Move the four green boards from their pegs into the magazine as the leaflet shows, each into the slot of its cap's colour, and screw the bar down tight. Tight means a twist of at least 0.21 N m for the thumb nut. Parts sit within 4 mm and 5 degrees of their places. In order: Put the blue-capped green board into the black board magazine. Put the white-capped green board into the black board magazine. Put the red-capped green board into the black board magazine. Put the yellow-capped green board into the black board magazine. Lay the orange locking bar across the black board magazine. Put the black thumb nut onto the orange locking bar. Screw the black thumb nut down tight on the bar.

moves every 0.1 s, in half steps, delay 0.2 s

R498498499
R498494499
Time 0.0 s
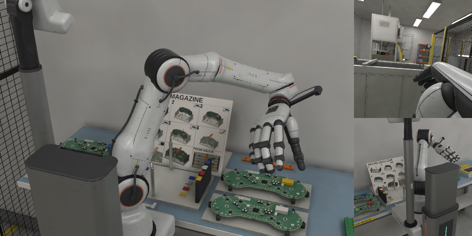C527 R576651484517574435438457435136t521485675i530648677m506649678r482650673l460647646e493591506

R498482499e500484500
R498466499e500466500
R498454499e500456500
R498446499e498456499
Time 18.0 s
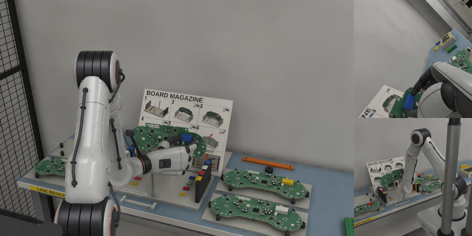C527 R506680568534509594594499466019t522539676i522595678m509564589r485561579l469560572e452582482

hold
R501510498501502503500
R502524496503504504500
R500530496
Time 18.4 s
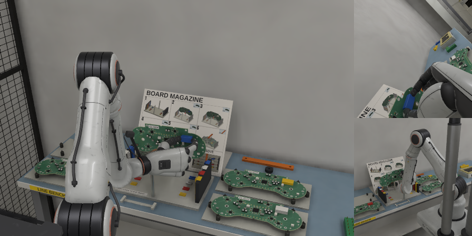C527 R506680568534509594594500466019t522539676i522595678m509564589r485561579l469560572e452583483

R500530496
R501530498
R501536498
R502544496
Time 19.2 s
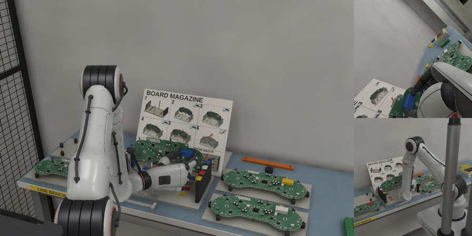C527 R506697568535508593593501464019t522539676i522595678m509564589r485561579l469560572e452595494

R502518496
R499510497
hold
hold
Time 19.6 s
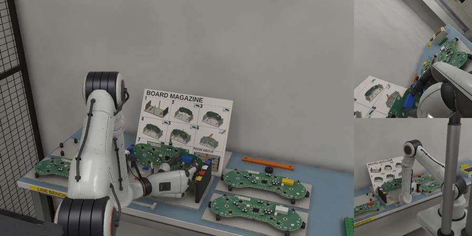C527 R506702568535508593593501464019t524539676i522595678m509564589r485561579l469560572e452601498

hold
R500498496498500499500
R502498496496500498500
R502498496496500498500
R502498496496500498500
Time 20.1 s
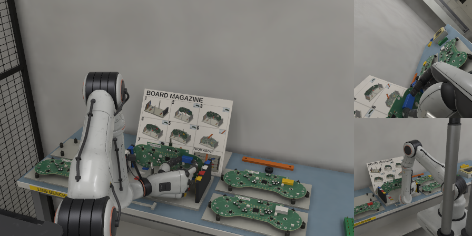C527 R506703568535509593593500464019t523539676i522595678m509564589r485561579l469560572e452602498

hold
Rt502527492
hold
hold
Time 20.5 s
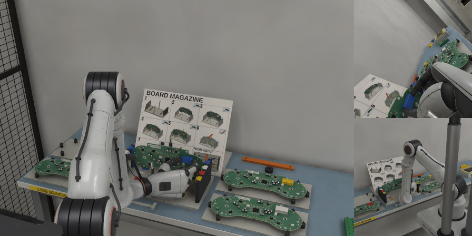C527 R506703568535510593594498465019t523539676i522595678m509564589r485561579l469560572e452601498

Rt501514497i501486497
Rt501500500i500499500
Rt500499500i500501500
Rt501499500i501501500
Rt501499500i501502500
Rt500498500i500502500
Rt500497500i500502500
Rt500497500m500499502r500499501l500499501
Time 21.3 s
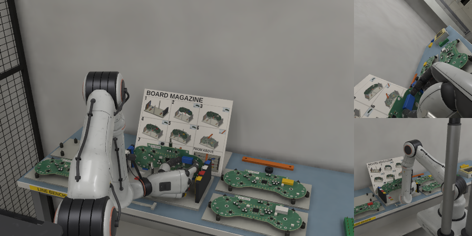C527 R506703568535510593593499464024t523536676i522598678m509564589r485561579l469560572e452601498

Rt500498500m500499508r500500505l501497504
Rt499498500i500501500m500499508r500498505l502496506
R498492490m500500509r501498509l501498507
R494480480m500499508
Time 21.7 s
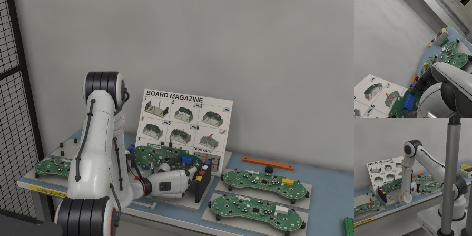C527 R506703568535510593593499464027t523533676i522600678m509563595r485560583l469557575e452601498

R492456479m500498505r500501505l500500502
R498428486m499500503r499500503l501500502
R506404492m499501502l501500502
R514396493r500499502l501500503
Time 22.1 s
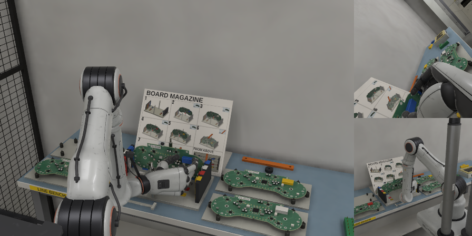C527 R505698565535510593593499464027t522532676i522601678m509561603r486558590l469556581e451597495

R525396490496504500500m500500501
R536406484488508501500
R543422480480510504500
R545444479475512506500
